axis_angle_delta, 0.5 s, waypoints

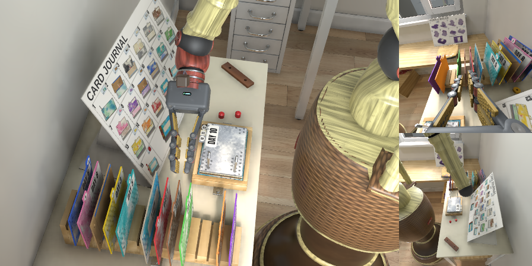R 391 329 941, -30 81 -51, 95 30 -8, 13. Camera 99 953 1876, 24 -59 -77, -90 -43 5

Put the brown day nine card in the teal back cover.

position: -1.3 3.2 -2.0
